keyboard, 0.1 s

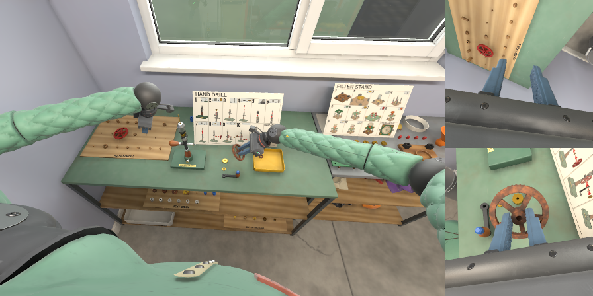R 95 788 592, -71 70 8, 7 -4 100, 22. L -323 595 577, -36 91 21, 2 23 -97, 38. Base. Camera 895, 0 79 61, 100 0 0

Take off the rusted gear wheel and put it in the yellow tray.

R> d21 f4 s1 q1 l4 x22 L> a9 f7 w7 e4 j2
